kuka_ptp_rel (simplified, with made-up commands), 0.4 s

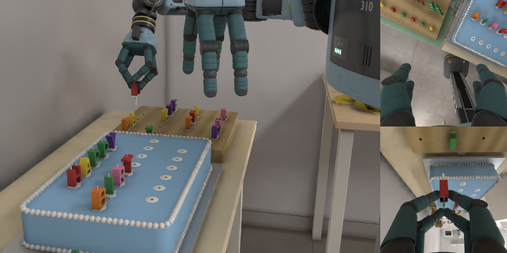R joints 73 78 -71 95 -65 71 35, 507 -325 1054, 23 53 -81, -92 40 0, 8, tips 18 -11 130, 19 12 131, -19 6 128, -19 -4 128. L joints 129 50 -109 100 -64 98 -42, 452 224 1185, 0 0 -100, 0 -100 0, 112, tips 19 66 131, 19 -66 131, -19 -66 131, -19 66 131. Torso joints 748. Base. Camera 603 815 1314, -19 -93 -31, -98 20 1

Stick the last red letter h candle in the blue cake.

R: PTP_REL {A1 5.37, A2 -9.27, A3 -5.64, A4 5.83, A5 -7.43, A6 -5.55, A7 15.53}
R: GRIP(0.0)
L: PTP_REL {A1 0.08, A2 -0.02, A3 0.05, A4 -0.06, A5 0.07, A6 0.11, A7 -0.01}
SET_torso({t1 -0.8})
